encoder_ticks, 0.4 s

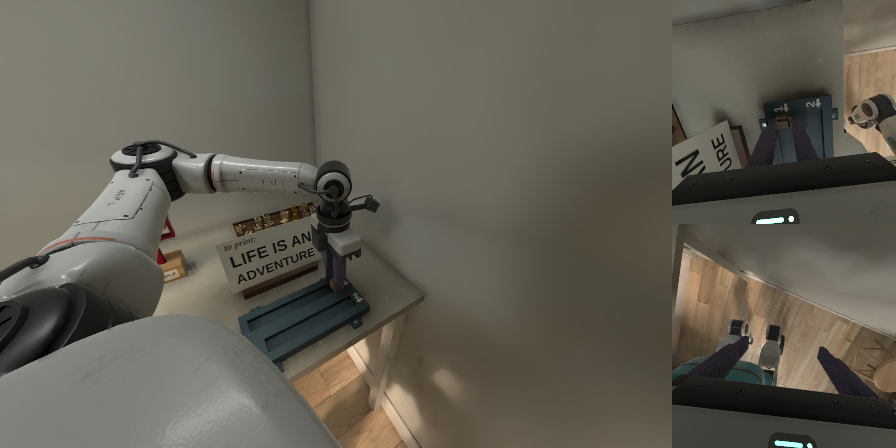R joints 135 51 -94 129 -49 96 -101, 273 -182 226, 0 0 -100, 0 -100 0, 128. L joints 105 71 -107 116 -86 86 -149, 393 331 37, 0 0 -100, -24 -97 0, 27. Torso joints 247. Base. Head 45 34. Camera 133 63 455, 58 59 -56, 71 -70 0
3582,2630,974,3511,1493,3144,896,128,3245,2856,833,3373,1065,3023,350,27,247,0,0,2048,2564,2432

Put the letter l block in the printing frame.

3582,2630,974,3511,1493,3144,896,128,3245,2857,834,3372,1064,3023,351,42,247,0,0,2048,2562,2432
